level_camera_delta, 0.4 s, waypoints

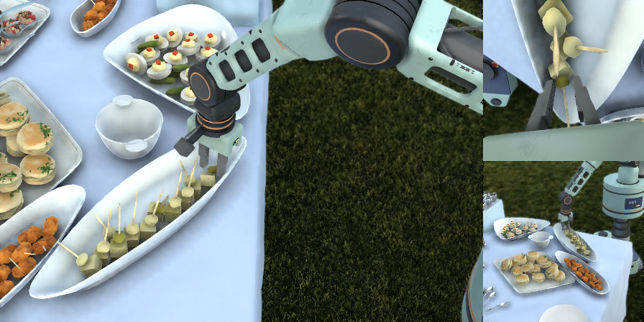R -29 1071 1037, -4 100 4, -85 -6 53, 26. Camera 1866, 2 71 70, 100 -2 0

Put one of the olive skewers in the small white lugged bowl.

R496507503500500500501
